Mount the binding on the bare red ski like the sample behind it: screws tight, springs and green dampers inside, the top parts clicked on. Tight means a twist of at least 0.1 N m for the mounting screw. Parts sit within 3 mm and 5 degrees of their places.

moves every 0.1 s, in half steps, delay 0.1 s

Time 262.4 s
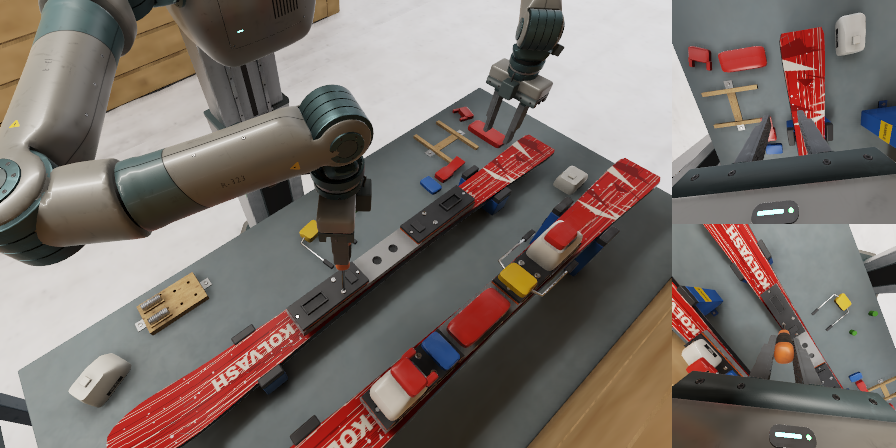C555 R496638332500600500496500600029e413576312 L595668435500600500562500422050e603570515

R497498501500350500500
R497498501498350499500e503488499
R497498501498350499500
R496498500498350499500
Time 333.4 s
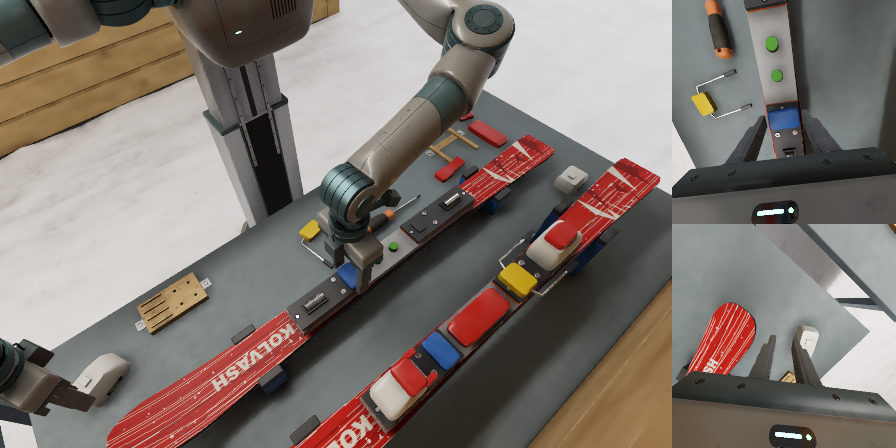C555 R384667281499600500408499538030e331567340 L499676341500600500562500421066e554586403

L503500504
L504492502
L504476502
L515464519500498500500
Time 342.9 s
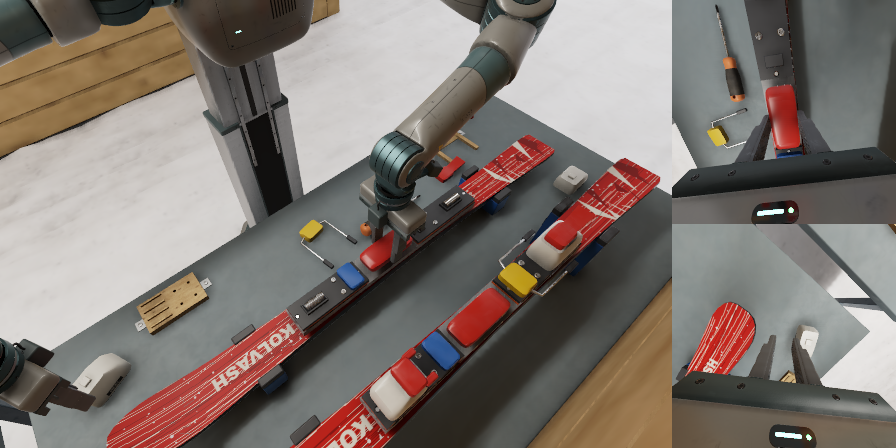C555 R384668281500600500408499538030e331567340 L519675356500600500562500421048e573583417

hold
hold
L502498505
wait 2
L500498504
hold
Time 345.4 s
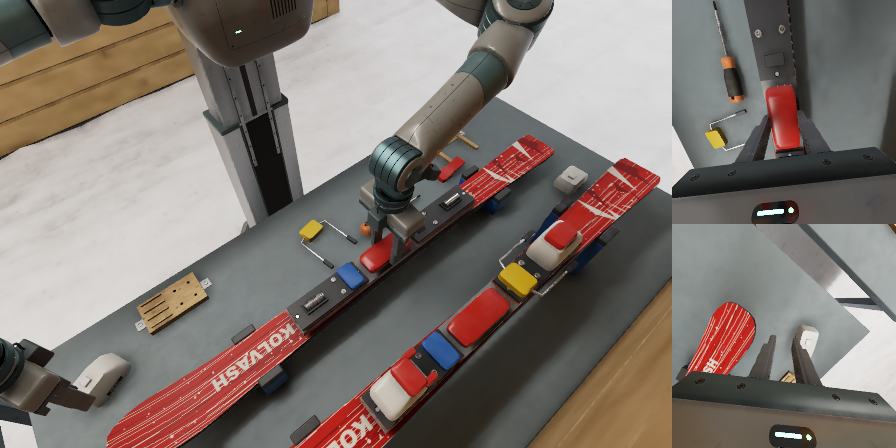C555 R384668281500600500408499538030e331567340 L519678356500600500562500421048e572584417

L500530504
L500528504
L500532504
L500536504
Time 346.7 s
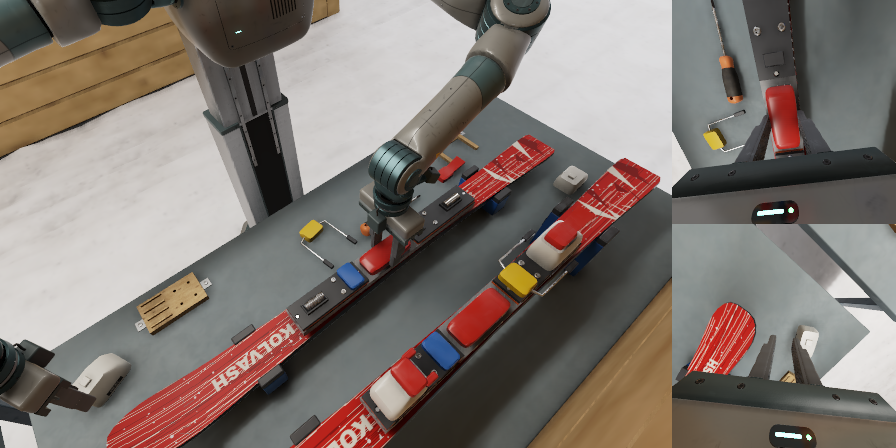C555 R384668281499600500408499538030e331567340 L519680356500600500562500421048e572586418

hold
L500492504500500500540
L500492504500500500540
L500492504500500500540
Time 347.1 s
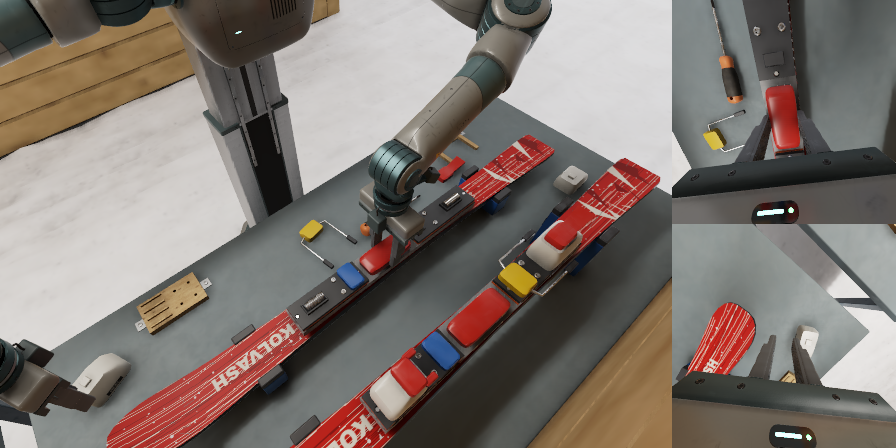C555 R384667281499600500408499538030e331567340 L519679356500600500562500421069e572586418

L500498504500500500510
L503498504500498500500
L519486512500492500500e513484509
L542472523500482500500
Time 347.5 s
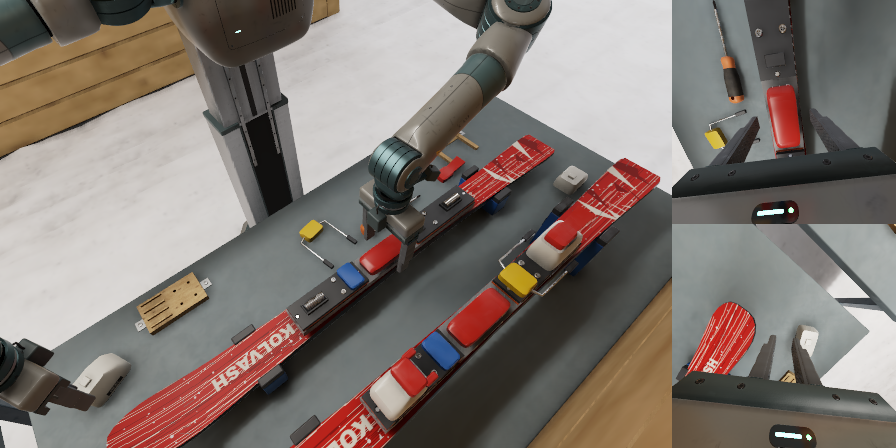C555 R384667281500600500408499538030e331567340 L519679356500600500562500422094e572585418

L580464542500470500500
L612466558500458500500
L637474571500452500500
L647482576500448500500e579480609
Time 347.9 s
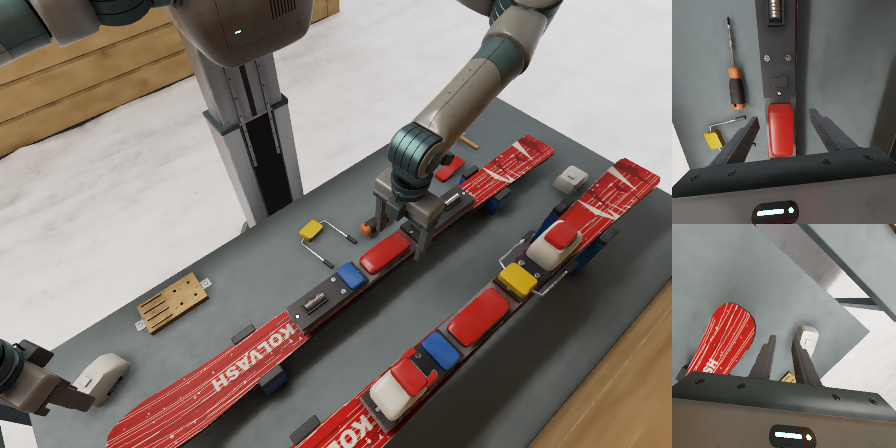C555 R384668281500600500408499538030e331567340 L529674361500600500573500431094e580581425

L653488579500448500500e574480616
L653490579500446500500
L653494579500446500500
L655498580500446500500
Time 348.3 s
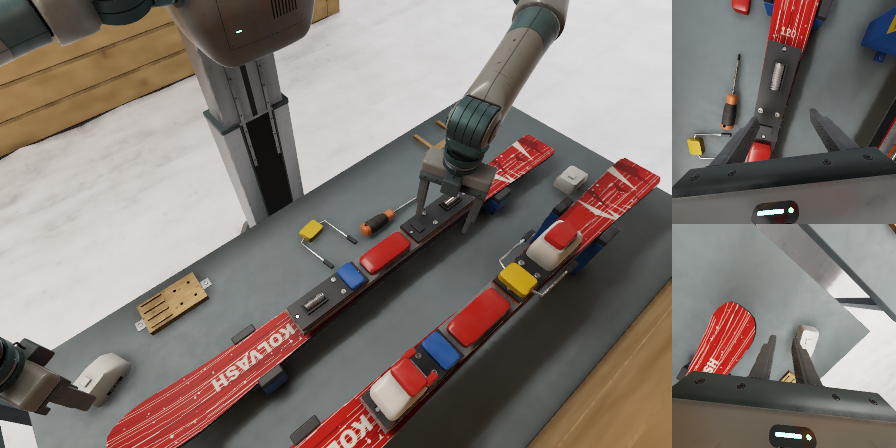C555 R384667281500600500408499538030e331567340 L557672375500600500591500460094e596578450

L655500580500446500500e539492609
L655502580500446500500e532488601
L655502580500446500500
L655504580501446498500
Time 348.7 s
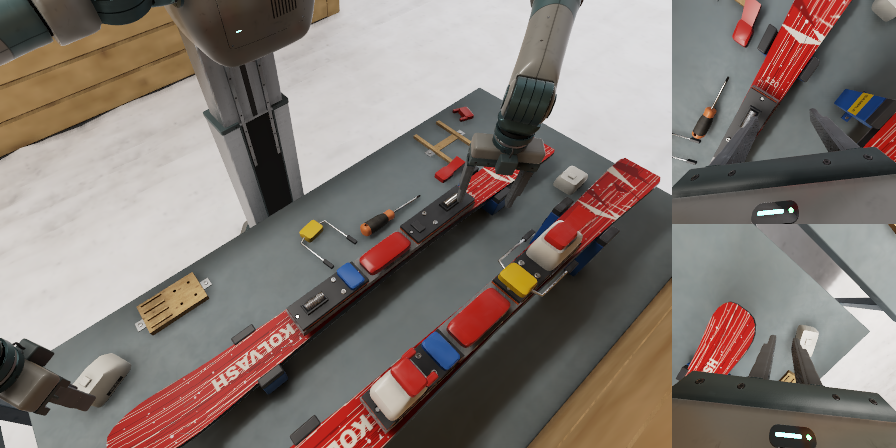C555 R384667281500600500408499538030e331567340 L583672388499600500599500490094e602576469

L653506579501446498500
L653510579501446498500
L655512580500446500500e506504559
L655514580500446500500e504500545
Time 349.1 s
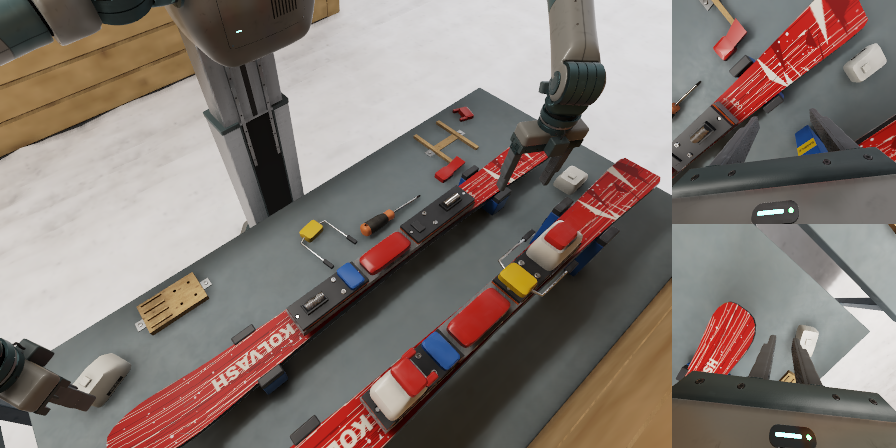C555 R384667281500600500408499538030e331567340 L608673400500600500598500521094e604577482

L655518580500446500500
L651522578499448497500
L642526574499450497500
L628530566499454497500
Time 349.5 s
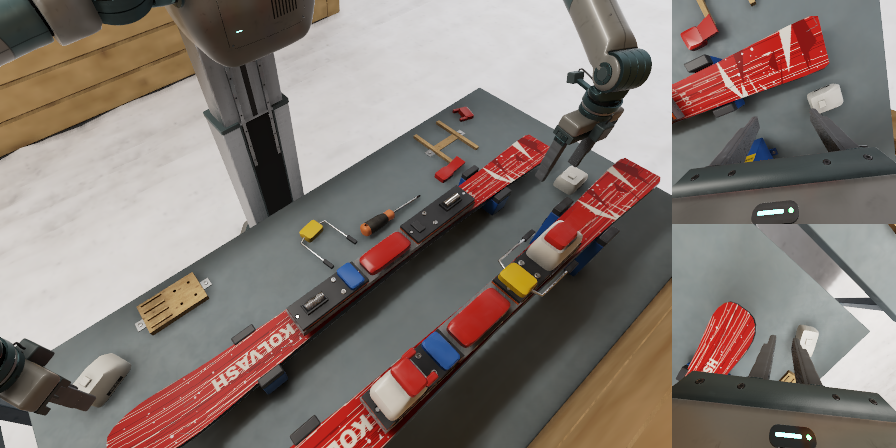C555 R384667281499600500408499538030e331567340 L631676411499600500589501546094e605577486

L601534553501462498500
L571536536501472498500
L539532520501482498500
L518522509
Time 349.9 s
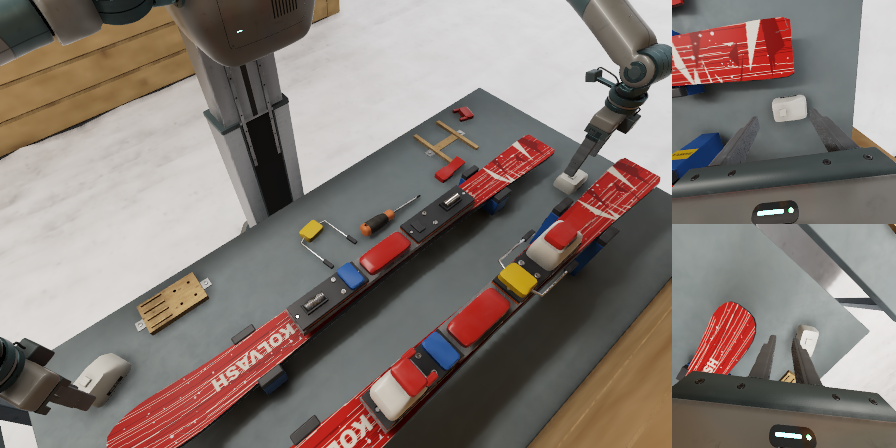C555 R384667282499600500408499538030e331567340 L649681421499600500575501566094e604582486

L504512504
L501506503
L499502502
hold
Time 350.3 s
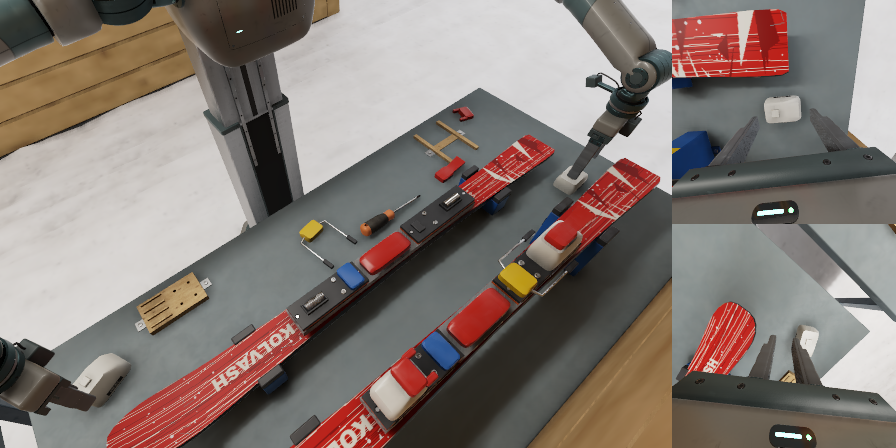C555 R384667281499600500408499538030e331567340 L652685422500600500573500569094e603584484

hold
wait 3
L497498501
hold
hold
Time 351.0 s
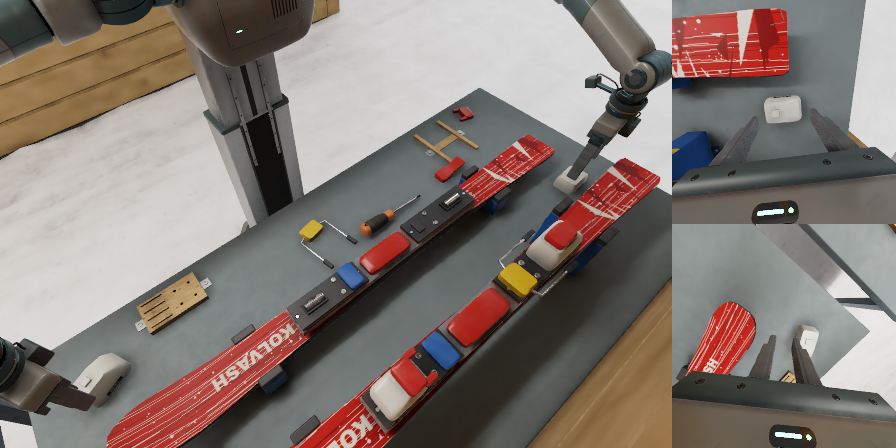C555 R384667281499600500408499538030e331567340 L651685421500600500573500569094e603584484

hold
L495510502500508500500
L494522504498512499500e498508490
L494542504500512500500
L496556503
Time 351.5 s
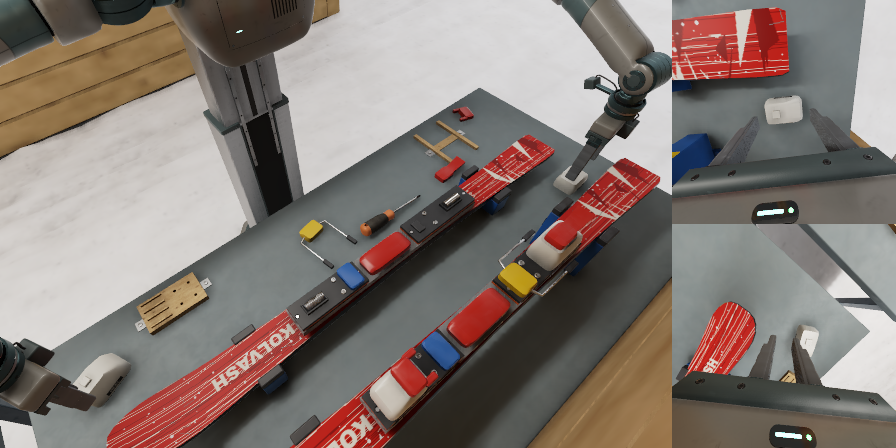C555 R384667281499600500408499538030e331567340 L651686421500600500575500566094e603585484

L496564503
L498560504
L499544502
L501526503
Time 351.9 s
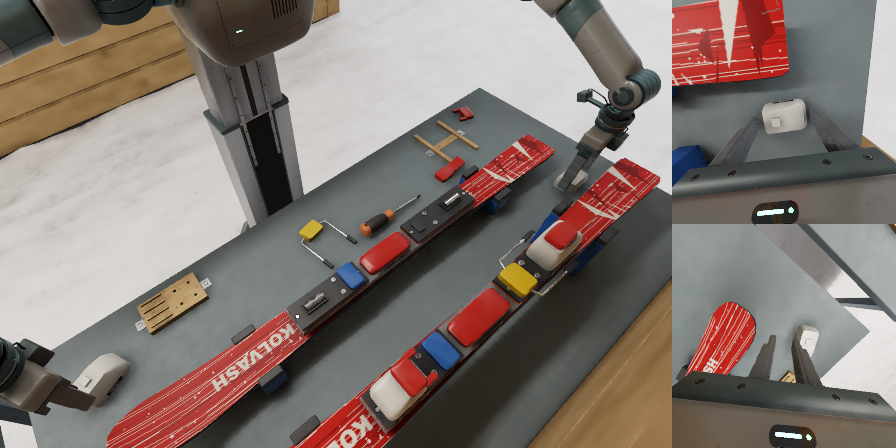C555 R384667281499600500408499538030e331567340 L650696421499600500577500564094e601590480

hold
hold
L499500502
hold
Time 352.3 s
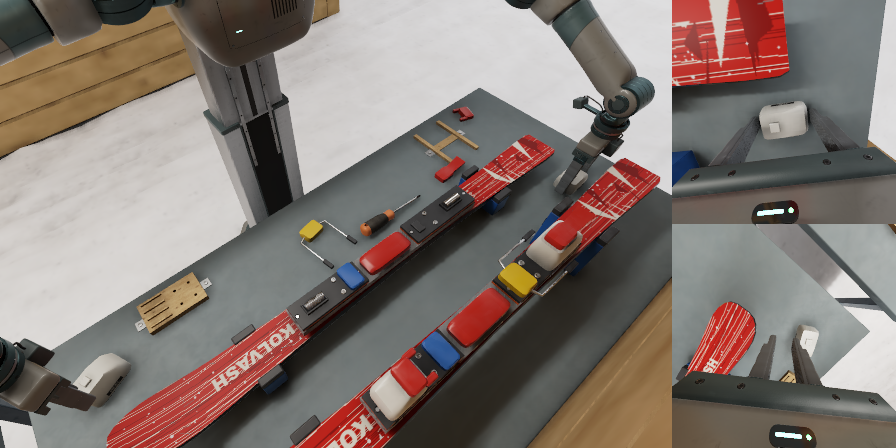C555 R384667281499600500408499538030e331567340 L651699421500600500577500564094e601593478

hold
hold
L498498504498500499460
L498498504498500499460
L498498504500500500460
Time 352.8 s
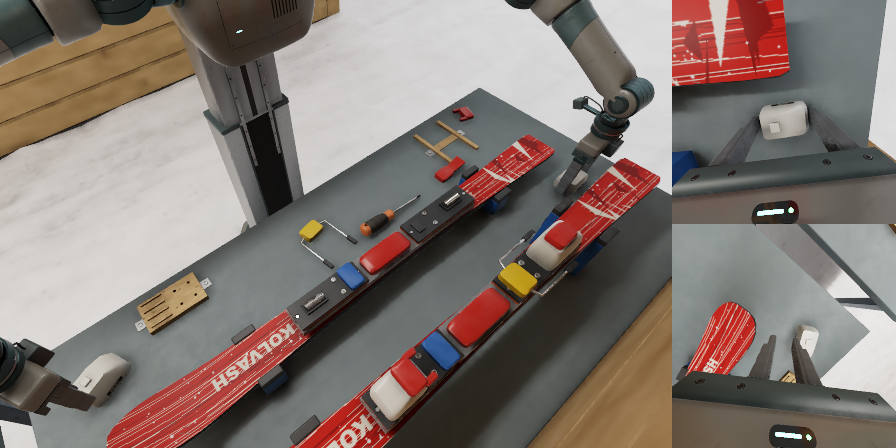C555 R384667281499600500408499538030e331567340 L651700421500600500577500564079e601593479

L499498502500500500490
L499496502500500500490
L499490502500500500490
L496478500500504500500
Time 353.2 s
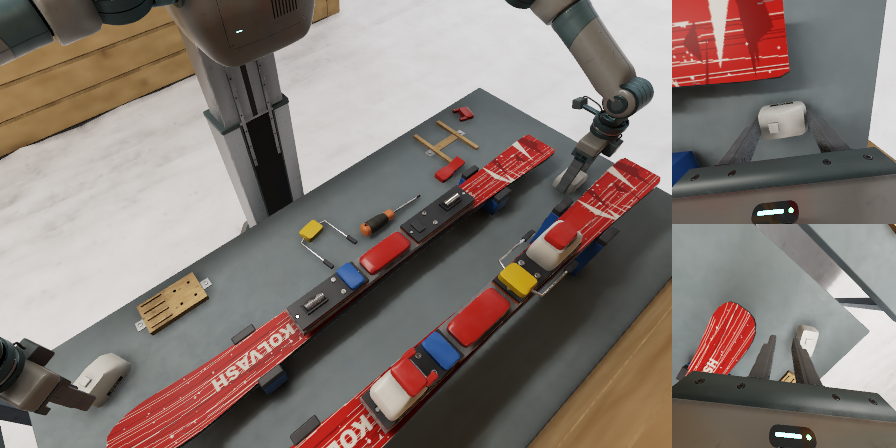C555 R384667281499600500408499538030e331567340 L651700421500600500577500564079e601592479

L479450492500520500500
L455424478500538500500
L419412457500558500500e517440524
L388414442499568502500e513444518
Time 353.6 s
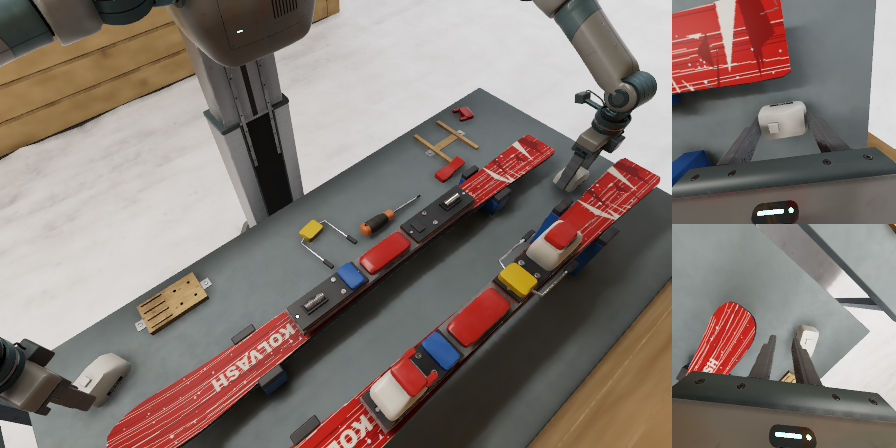C555 R384667281499600500408499538030e331567340 L647692419501600500584499554079e603586484

L365428430499576502500e509454500
L355442423499578502500e505468482
L350452420502578501500e500478460
L349458417502578501500e497486445
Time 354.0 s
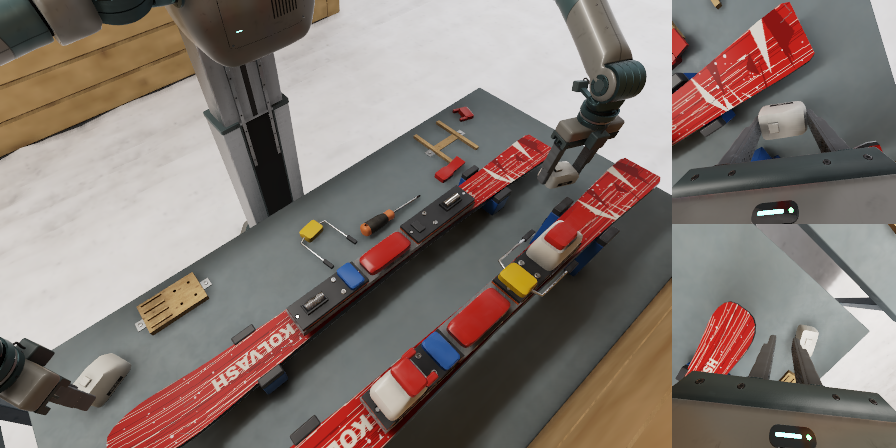C555 R384667282499600500408499538030e331567340 L628681409501600499598499519079e604580484

L349464417502580501500e493488434
L348468419499580502500e490492426
L348472419499578502500e486490412
L348474419499578502500
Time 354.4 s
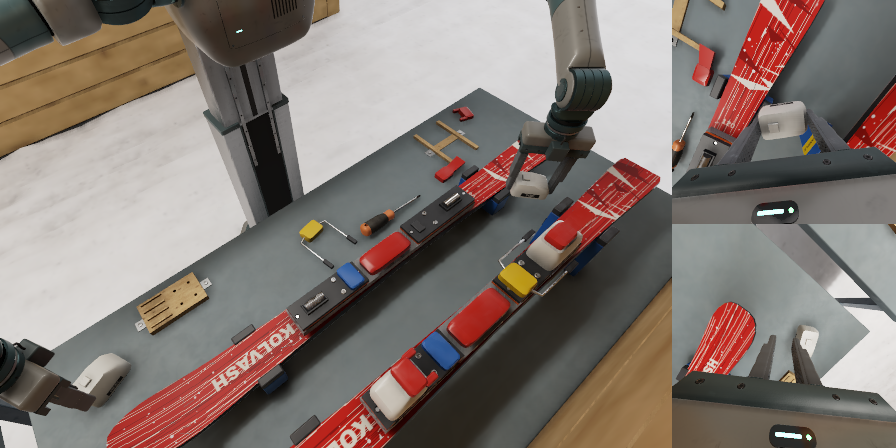C555 R384668281499600500408499538030e331567340 L600675393501600500595499468079e603577472

L349476417499578502500
L346478418500578500500
L346480418500578500500e458500383
L346482418500578500500e450494376
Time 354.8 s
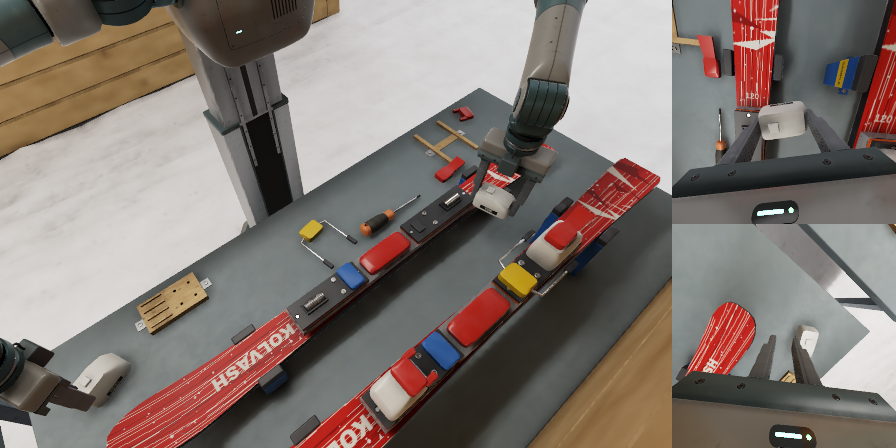C555 R384668281499600500408499538030e331567340 L578671381500600500575500434079e600576459

L348484419499578502500
L348486419499578502500
L348488419499578502500
L348488419500578500500e414500376
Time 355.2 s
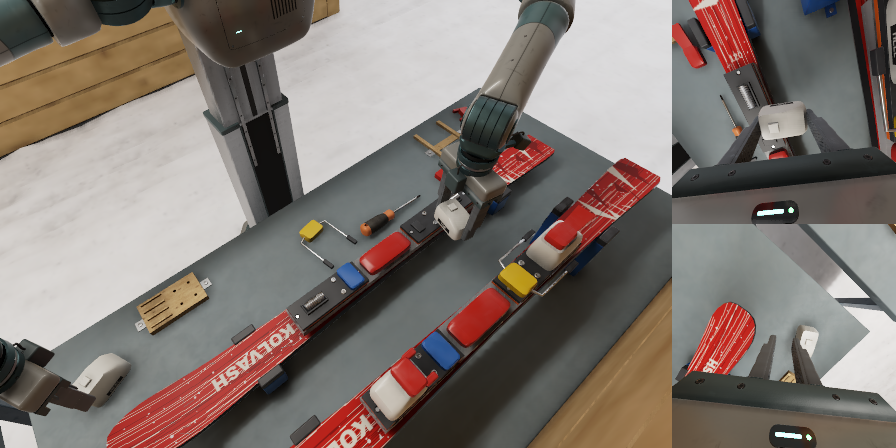C555 R384668281499600500408499538030e331567340 L553669367500600500539500408079e591576439

L346490418498578499500e402502375
L347490416498578499500e393500379
L346492418497578501500e387506387
L348494419499578502500e379508394
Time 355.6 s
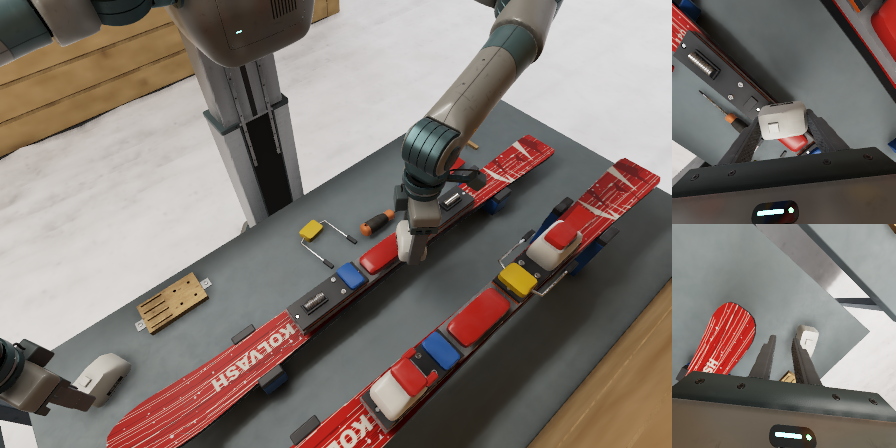C555 R384668281499600500408499538030e331567340 L528668353501600500495500400079e576576419

L348498419499578502500e369512400
L348500419497578501500e361514408
L355502423497574501500e356516417
L368504429497568501500
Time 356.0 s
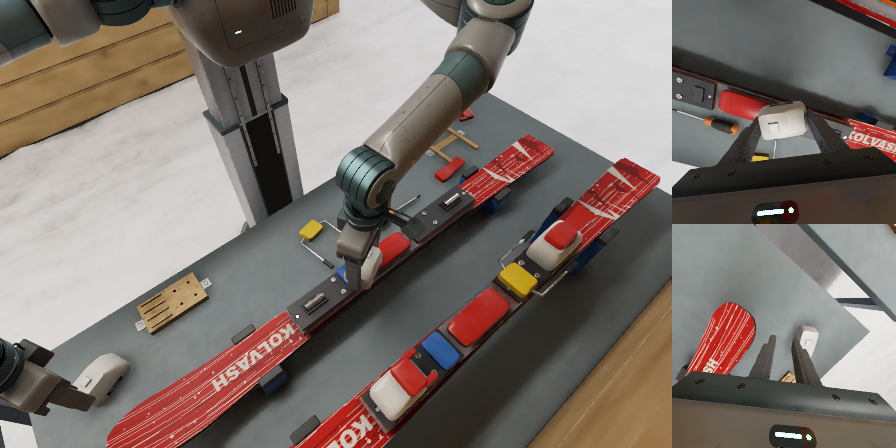C555 R384668281499600500408499538030e331567340 L499668337500600501447500415079e549578399

L395508443497556501500
L420512458497542501500
L454512477497526501500
L479508489
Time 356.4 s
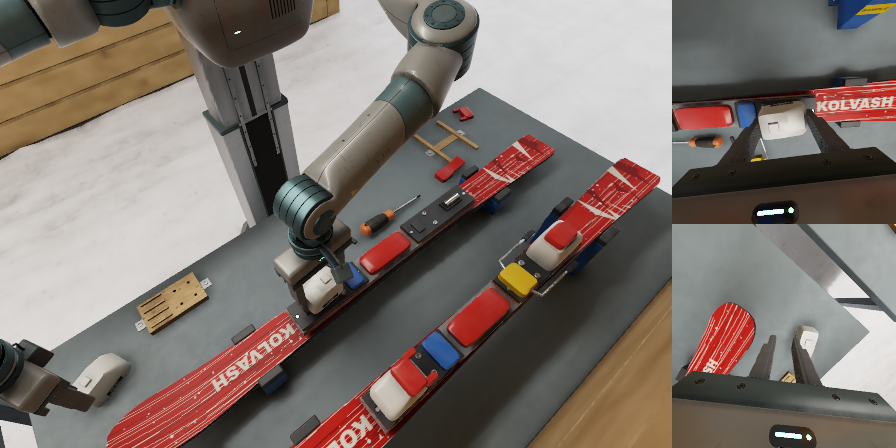C555 R384668281500600500408499538030e331567340 L483669328500600501425500434079e535580393

L496506498
L501508503
hold
L500504504
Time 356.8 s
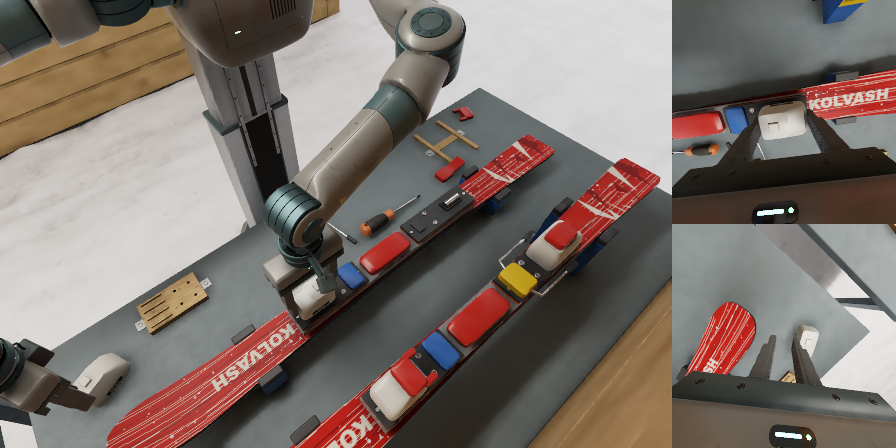C555 R384667281499600500408499538030e331567340 L480672327499600500421499438079e532582392

hold
L501500503
hold
hold
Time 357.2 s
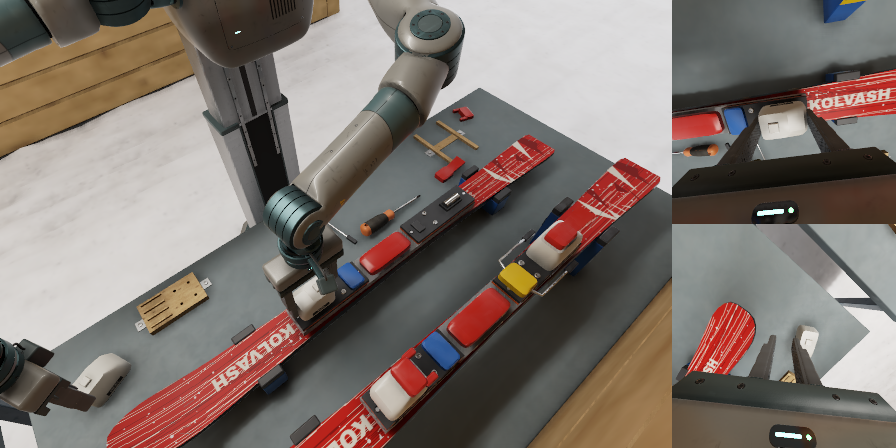C555 R384668281500600500408499538030e331567340 L480672327499600500421499438079e532583392

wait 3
L499496506
L501496507
hold
hold
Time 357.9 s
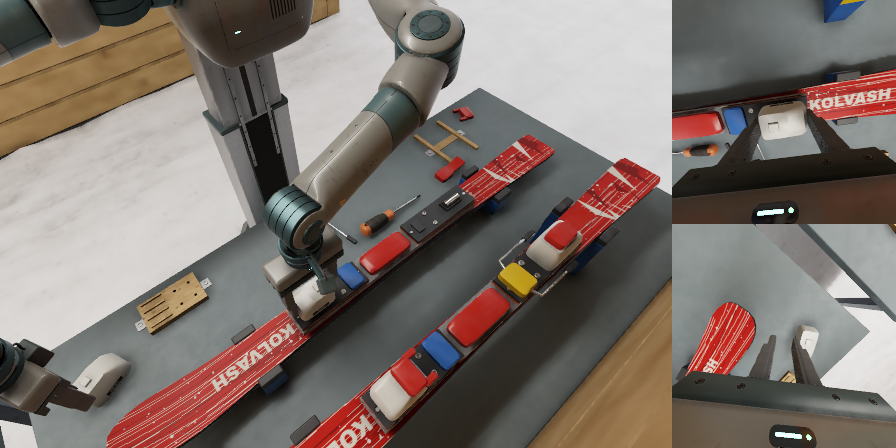C555 R384668281500600500408499538030e331567340 L480672327499600500421499438079e532583392

hold
hold
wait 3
L501502498505500498500
L503504495512500499500
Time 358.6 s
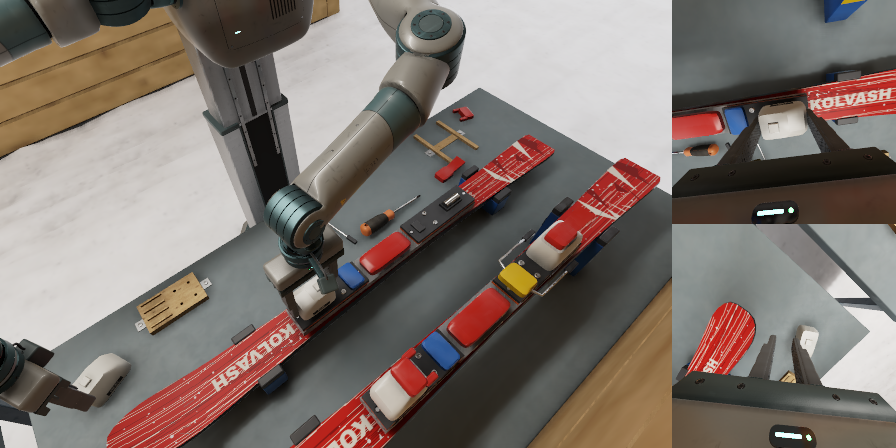C555 R384668281500600500408499538030e331567340 L480672327500600500421499438079e532583392

L503508495511500501500
L501506498
L502504505
L501502512
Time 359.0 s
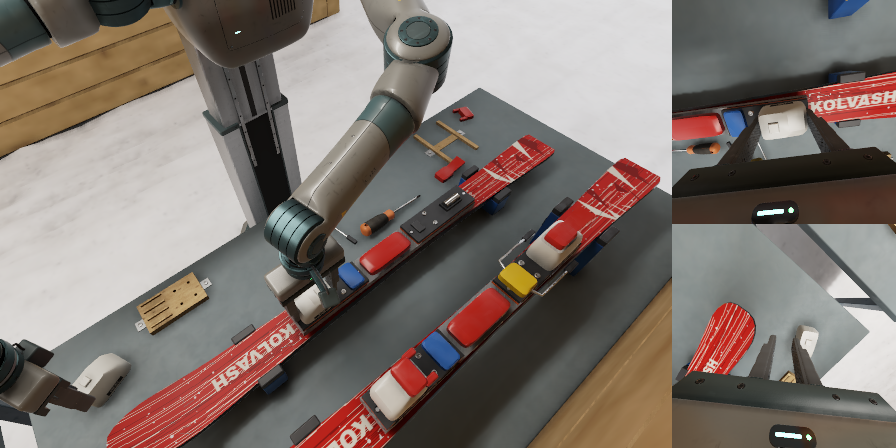C555 R384668281500600500408499538030e331567340 L481674326499600505421503438079e528584391

L502500514
L502500514
L500500509498500499500
L501502507496500498500
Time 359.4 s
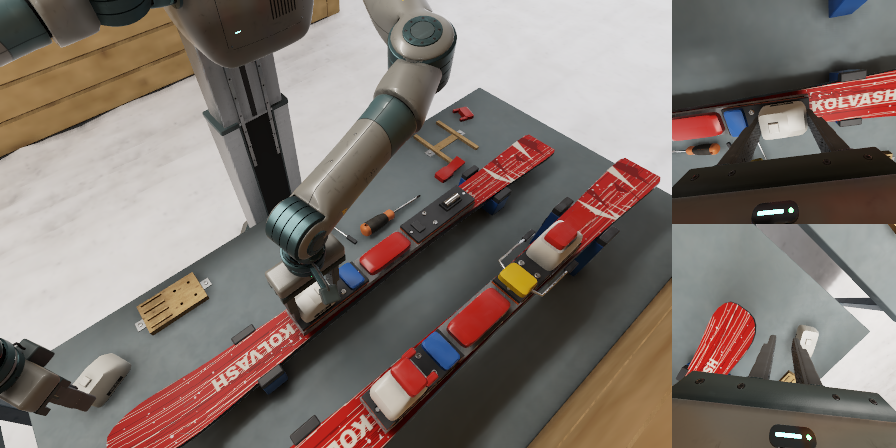C555 R384668281500600500408499538030e331567340 L481674327499600504421502439079e529584392

L500502504495500497500
L499502502492500498500
hold
hold
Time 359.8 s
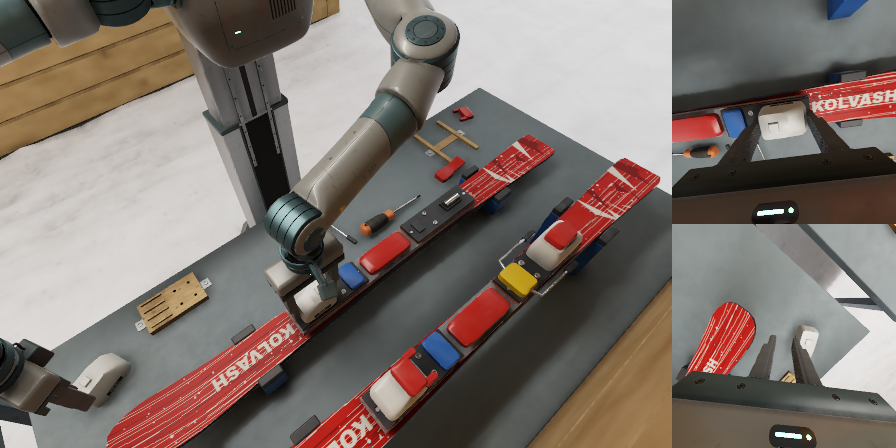C555 R384668281500600500408499538030e331567340 L481675327500600501421501438079e530584392

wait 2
L501498503
hold
L501498503
hold
L501498503
hold
